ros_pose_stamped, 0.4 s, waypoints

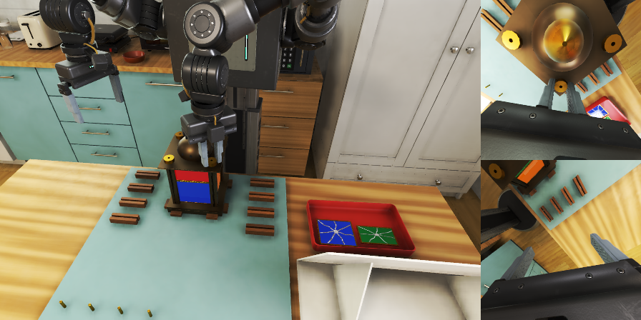R 458 -232 273, 0 0 -100, 95 -31 0, 110. L 505 61 192, 0 -1 -100, -63 78 0, 23. Base. Camera 1005 224 610, -77 -14 -63, -19 98 1
right_pose: {position: {x: 0.4577, y: -0.2317, z: 0.2727}, orientation: {x: 0.810, y: 0.586, z: 0.000, w: 0.001}}
right_gripper: {position: 0.1096}
left_pose: {position: {x: 0.5054, y: 0.0613, z: 0.1925}, orientation: {x: 0.334, y: -0.942, z: 0.003, w: 0.002}}
left_gripper: {position: 0.0233}
base: {forward: 0.0000, left: 0.0000, turn_left: 0.000}

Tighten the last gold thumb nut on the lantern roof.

right_pose: {position: {x: 0.4580, y: -0.2317, z: 0.2727}, orientation: {x: 0.810, y: 0.586, z: 0.000, w: 0.001}}
right_gripper: {position: 0.1100}
left_pose: {position: {x: 0.5059, y: 0.0614, z: 0.1922}, orientation: {x: -0.112, y: -0.994, z: 0.001, w: -0.001}}
left_gripper: {position: 0.0127}
